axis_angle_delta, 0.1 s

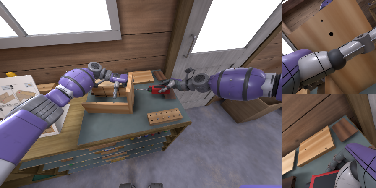R 565 -112 92, -8 89 -45, 91 -12 -40, 35, tips 2 20 123, 20 68 124, 4 73 125, -12 77 122. L 568 72 71, -1 -43 -90, 1 90 -43, 10, tips 123 -19 41, 20 -44 58, 6 -44 58, -11 -52 75. Base. Head 0 49. Camera 159 0 500, 66 0 -75, 0 -100 0

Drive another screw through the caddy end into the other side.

right position: -0.1 0.5 -0.2; rotation: 0.40 0.79 0.46 1.1; gripper: 2.0; thumb: 1.5 3.8 -1.2; index: 0.0 -1.7 -0.5; middle: 0.0 -1.2 -0.3; ring: 0.0 -0.7 -0.1
left position: -0.1 -0.3 -1.1; rotation: 0.98 0.04 -0.20 1.1; gripper: 1.1; thumb: 0.1 0.0 0.0; index: 0.1 0.0 0.0; middle: 0.0 -0.1 0.2; ring: 0.0 0.0 0.0
base: 0.0 0.0 0.0
head: -0.2 -0.2
